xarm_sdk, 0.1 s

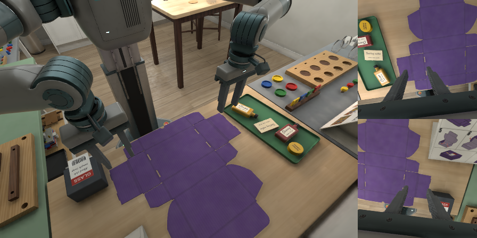R 573 -222 248, -1 4 -100, 0 -100 -4, 55. L 574 178 230, -1 -4 -100, 0 -100 4, 56. Base. Camera 877 -192 674, -58 32 -75, 53 85 -5
right.set_servo_cartesian([572.8, -222.0, 248.1, -177.7, 0.6, 0.0])
right.set_gripper_position(365)
left.set_servo_cartesian([573.7, 177.8, 230.3, 177.6, 0.5, 0.0])
left.set_gripper_position(369)
base.move(0.0, 0.0, 0.0)

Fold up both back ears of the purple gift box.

right.set_servo_cartesian([596.0, -204.6, 170.5, -176.7, 0.1, 0.0])
left.set_servo_cartesian([598.2, 183.7, 160.2, 176.6, 0.0, 0.0])
base.move(-0.2, -0.2, 0.0)
